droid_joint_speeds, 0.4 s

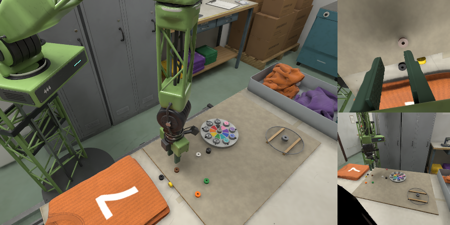R joints 10 56 125 -4 -1 -56, 687 -113 76, 0 0 -100, 76 -65 0, 33. Torso joints 849. Base. Camera 779 -555 741, -18 71 -68, 97 24 -1

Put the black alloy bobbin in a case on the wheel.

[0.20, 0.17, 0.07, 0.14, -0.24, -0.34, 0.69, 0.001, 0.000, 0.000, 0.000]
